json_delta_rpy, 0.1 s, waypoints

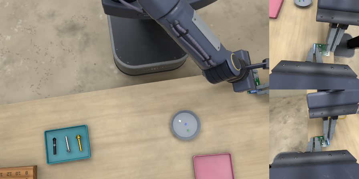R 472 203 31, 1 71 -71, 100 -2 0, 5. L 523 220 22, 0 -56 -83, -100 1 0, 7. Camera 592 -191 777, -17 3 -99, 15 99 1

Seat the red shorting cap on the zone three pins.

{"right": {"position": {"x": 0.2, "y": -0.5, "z": -4.8}, "rotation": {"roll": -0.1, "pitch": -0.2, "yaw": -0.3}, "grip": 0.00}, "left": {"position": {"x": 0.3, "y": -0.6, "z": 0.0}, "rotation": {"roll": 0.8, "pitch": -0.1, "yaw": 0.3}, "grip": 0.00}}
